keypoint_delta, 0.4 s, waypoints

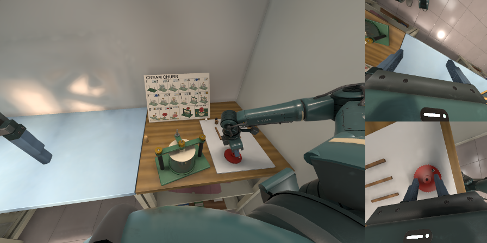R 255 494 355, 38 93 1, 3 0 -100, 39. L -323 206 108, 0 100 0, -91 0 -42, 110. Base. Camera 1407, 0 66 75, 100 0 0

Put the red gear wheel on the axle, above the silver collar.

R499526500501500500501500500 L500500500 B500500500
